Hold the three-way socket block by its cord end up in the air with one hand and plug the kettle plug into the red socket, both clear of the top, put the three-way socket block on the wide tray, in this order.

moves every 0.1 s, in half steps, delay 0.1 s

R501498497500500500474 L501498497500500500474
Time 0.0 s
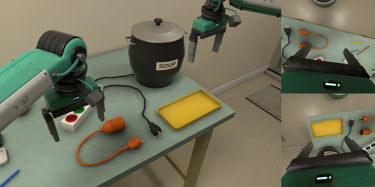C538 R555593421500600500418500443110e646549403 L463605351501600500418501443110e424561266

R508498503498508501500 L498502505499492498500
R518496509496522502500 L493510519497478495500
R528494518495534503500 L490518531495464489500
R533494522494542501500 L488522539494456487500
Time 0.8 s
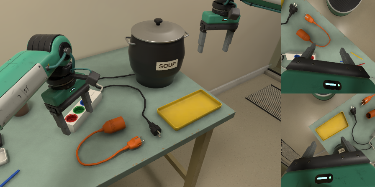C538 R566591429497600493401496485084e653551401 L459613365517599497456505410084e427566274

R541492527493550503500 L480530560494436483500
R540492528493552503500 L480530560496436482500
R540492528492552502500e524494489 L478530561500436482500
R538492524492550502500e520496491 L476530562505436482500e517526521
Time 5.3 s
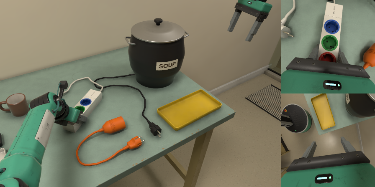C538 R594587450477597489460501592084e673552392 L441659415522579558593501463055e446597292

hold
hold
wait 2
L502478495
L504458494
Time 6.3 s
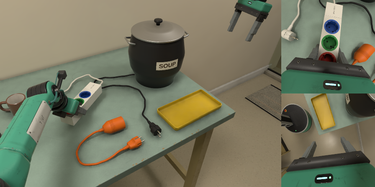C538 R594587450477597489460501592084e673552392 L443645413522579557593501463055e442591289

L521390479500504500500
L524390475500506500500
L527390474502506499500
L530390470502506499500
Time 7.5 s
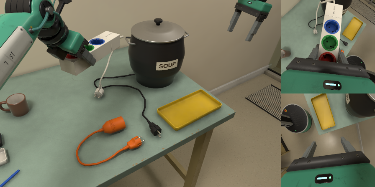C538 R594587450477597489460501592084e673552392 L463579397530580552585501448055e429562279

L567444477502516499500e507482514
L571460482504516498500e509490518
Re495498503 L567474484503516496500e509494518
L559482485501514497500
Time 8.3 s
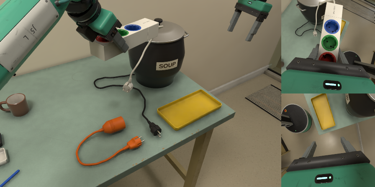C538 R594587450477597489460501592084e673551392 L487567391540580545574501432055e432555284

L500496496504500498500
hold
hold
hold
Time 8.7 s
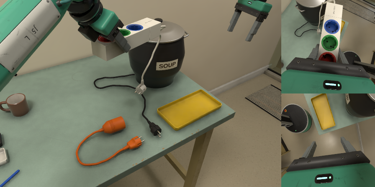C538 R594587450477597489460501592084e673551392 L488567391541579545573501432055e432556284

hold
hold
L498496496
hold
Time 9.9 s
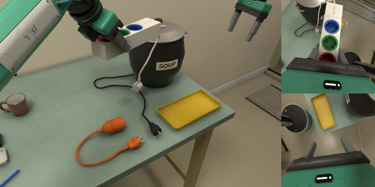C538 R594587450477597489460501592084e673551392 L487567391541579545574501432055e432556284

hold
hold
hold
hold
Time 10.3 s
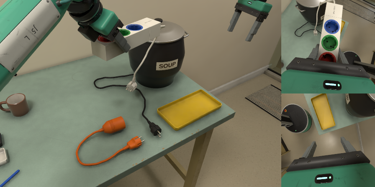C538 R594587450477597489460501592084e673551392 L487567391541579545574501432055e432556284

hold
hold
hold
hold
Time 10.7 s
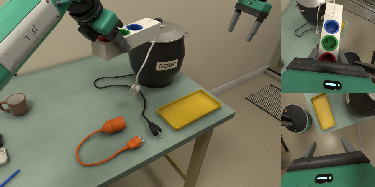C538 R594587450477597489460501592084e673551392 L487567391541579545574501432055e432556284

hold
hold
hold
hold
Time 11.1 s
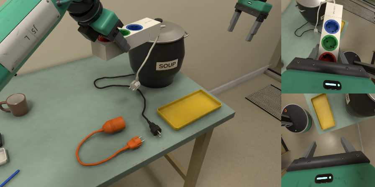C538 R594587450477597489460501592084e673551392 L487567391541579545574501432055e432556284

hold
hold
hold
hold
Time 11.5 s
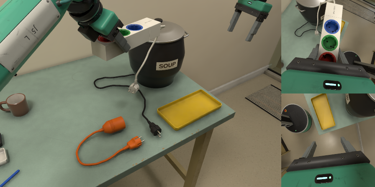C538 R594587450477597489460501592084e673551392 L487567391541579545574501432055e432556284

hold
hold
hold
hold
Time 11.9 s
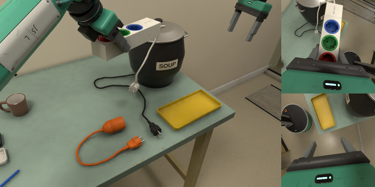C538 R594587450477597489460501592084e673551392 L487567391541579545574501432055e432556284

hold
hold
hold
hold
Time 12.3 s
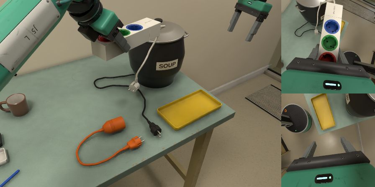C538 R594587450477597489460501592084e673551392 L487567391541579545574501432055e432556284

hold
hold
hold
hold
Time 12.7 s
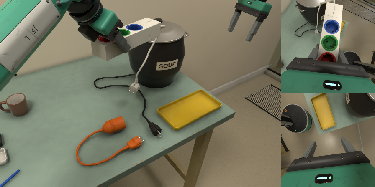C538 R594587450477597489460501592084e673551392 L487567391541579545574501432055e432556284

hold
hold
hold
hold
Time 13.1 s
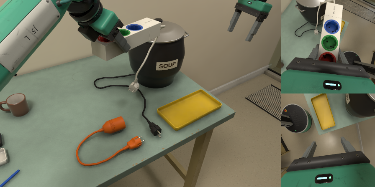C538 R594587450477597489460501592084e673551392 L487567391541579545574501432055e432556284

hold
hold
hold
hold
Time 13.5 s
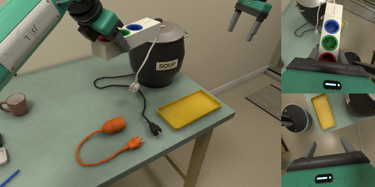C538 R594587450477597489460501592084e673551392 L487567391541579545574501432055e432556284

hold
hold
hold
hold
hold
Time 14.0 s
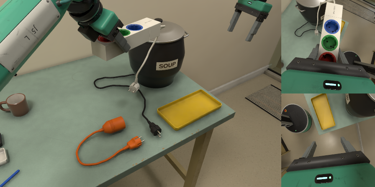C538 R594587450477597489460501592084e673551392 L487567391541579545574501432055e432556284

hold
hold
L518498500502504499500
L536500505502508499500
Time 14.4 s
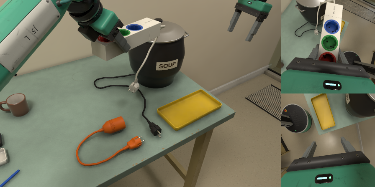C538 R594587450477597489460501592084e673551392 L487567391541579545574501432055e432556284

R501498497 L553502510502512499500
L564502514504514498500
L577506517504516498500
L584512522502518499500
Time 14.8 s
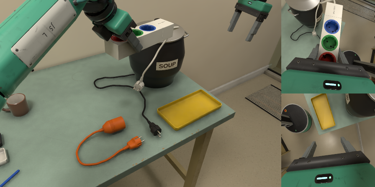C538 R594587450477597489460501592084e673551392 L498568393544579542568501427055e436556291

L587520530502516499500
L582530537502514499500
L569544543504512498500
L559554545504510498500
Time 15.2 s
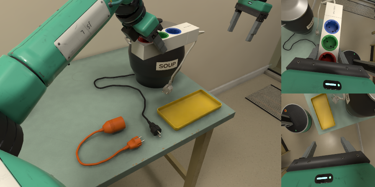C538 R594587450477597489460501592084e673551392 L516573400549580536559501419055e445558302

L554562545502508499500
L553564546502508499500
L550566545502508499500
L549566543504508498500
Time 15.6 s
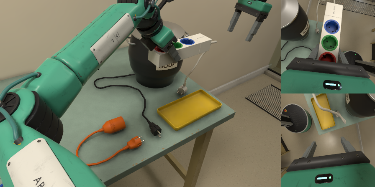C538 R594587450477597489460501592084e673551392 L528586411551580532553501415055e456564313

L548568541504510498500
R497500495 L546566540502508499500
R488512493 L542562538502508499500
R479526488 L539556535502508499500
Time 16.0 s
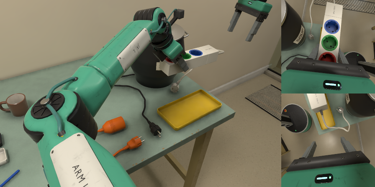C538 R594587450477597489460501592084e673551392 L539601420554579529547501412055e468571321

R468538484 L535550532502506499500
R464544484 L531544528502504499500
R464544484 L526538523502504499500
R465542483 L523534520502504499500
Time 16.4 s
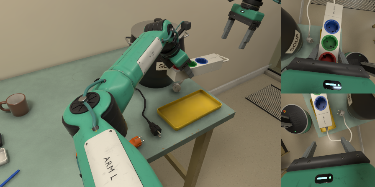C538 R588595448477597489460501592084e671553393 L547613428555579527543501409055e481575326

R470538483 L521526517502504499500
R473532486 L517520512
R479524488 L509508505502502499500
R482518491
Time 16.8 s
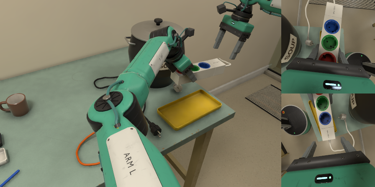C538 R582604446477597489460501592084e669556395 L551620433555579525540501408055e491577329

R489510492
R496502495
L500496496
hold
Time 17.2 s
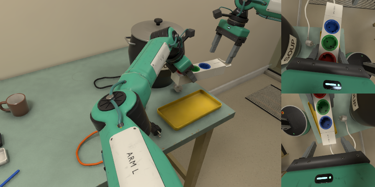C538 R579607445477597489460501592084e668557395 L551620433556579525539501408055e492577329

R498500496
R493516494501500502500
R488532493502500504500
R485542492500500504500
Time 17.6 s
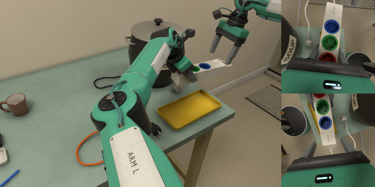C538 R579608445476597489460500592084e667557395 L552620433556579525539501408055e492577330

R487542491
R488536493
R490532494
R493526494
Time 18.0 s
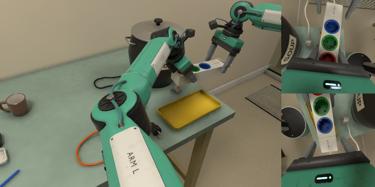C538 R576618444474596489460500592084e667560396 L552621433556579525539501408055e492577330

R495520494
Re495500503
R498500496
hold
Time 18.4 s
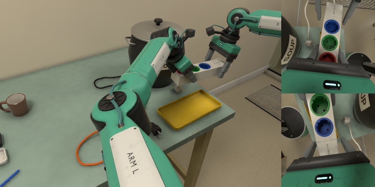C538 R575622443474596489460500592084e666562396 L552621433556579525539501408055e492577330

R500498496500500500460
R500498496500500500460
R501496497500500500460
R499496498502500499460
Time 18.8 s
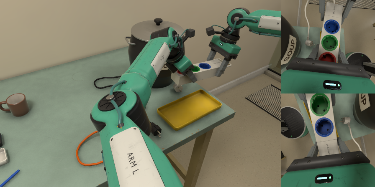C538 R575622443474596489460500592055e666561396 L552620433556579525539501408055e492577330

R499496498502500499490
R498498496500500500490 L499496494499500498500
R500498496500500500490
hold
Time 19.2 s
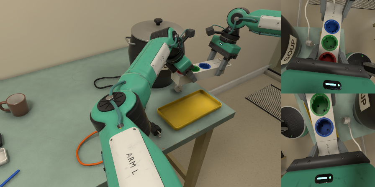C538 R575622443475596489460500592055e666561396 L552620433556579525540501408055e491577329

hold
R499496498
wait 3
L500498496500500500525
hold
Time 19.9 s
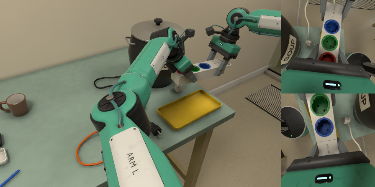C538 R575622443475596489460500591055e666561396 L552620433556579525540501408055e491577329

hold
hold
L491486491
L478466486
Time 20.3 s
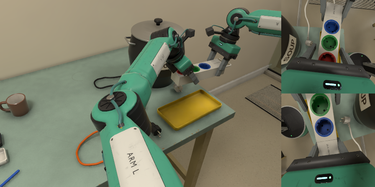C538 R575622443475596489460500592055e666561396 L552620433556579525540501408080e492577330

L459452475502506504500
L445448459502518508500
L437460446505532515500
L434480436507548523500
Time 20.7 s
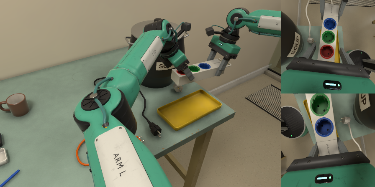C538 R575622443475596489460500592055e666561396 L544612428555581523535503406080e483574327

L437500432508556527500
L439510432507560528500
L441518435507560530478
L444522442507560530500
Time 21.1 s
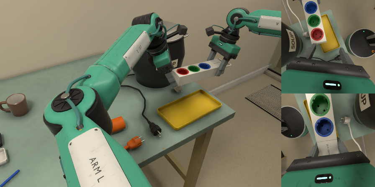C538 R575622443475596489460500592055e666561396 L531611416545589509497512401080e472570323

L450532451507560530500
L455540457507560530500
L460550466507560530500
L466554474508558527500
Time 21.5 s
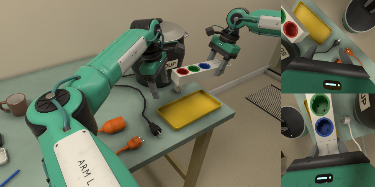C538 R575622443475596489460500592055e666561396 L520618405526596499452512413065e467569320

L473560480508554525500
L477562484507548523500
L485564492505538520500
L494564496504528514500
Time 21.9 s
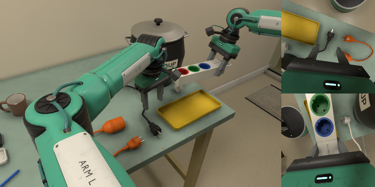C538 R575622443475596489460500592055e666561396 L514631402507600498421505439058e466570319

L501558502503516507500
L505548502502506504500
L507532501
hold
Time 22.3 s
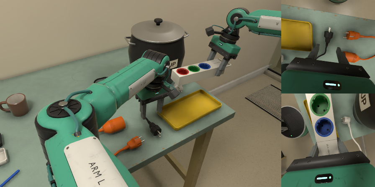C538 R575622443475596489460500592055e666561396 L514644402500600500413500451058e469575320

L501500497
hold
hold
hold
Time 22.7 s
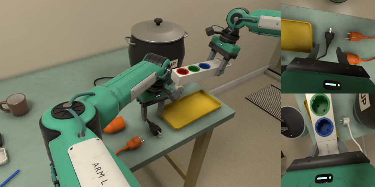C538 R575622443475596489460500592055e666561396 L514646402500600500413500451058e470576320

L501516493500498500500
L500536491
L501544493502498499500
L502540495502498499500
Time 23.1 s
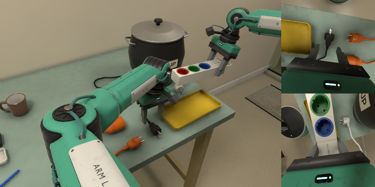C538 R575622443475596489460500592055e666561396 L514650402500600500413500450058e470578320

L500536496
L500530496
L498524496
L498518496
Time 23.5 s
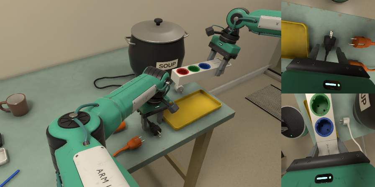C538 R575622443475596489460500592055e666561396 L515658401500600500414500449058e471582320

L499510498
hold
hold
L500496496500500500460
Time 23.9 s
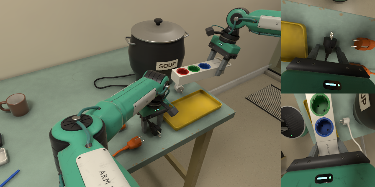C538 R575622443475596489460500592055e666561396 L515661402500600500414500449058e472584320

L500496496500500500460
L498498496500500500460
L499498498500500500466
hold
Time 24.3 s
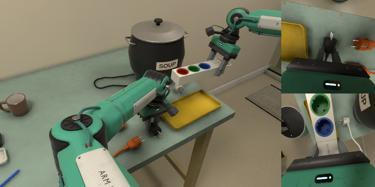C538 R575622443475596489460500592055e666561396 L515661401500600500414500449021e472584320

hold
hold
hold
R498494496500502500500 L500476496
R496492495499504498500 L501454497503500501500
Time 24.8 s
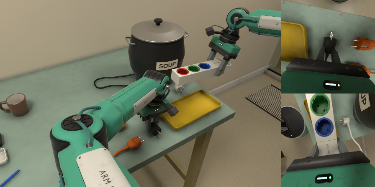C538 R575622443475596489460500592055e666561396 L515660401500600500414500449020e472584320

R493490494500506496500 L500432504509502500500
R489490496499508494500 L501420511514506498500
R488488497497510495500 L501416526529514495500
R487486500497510495500 L503420539542520496500
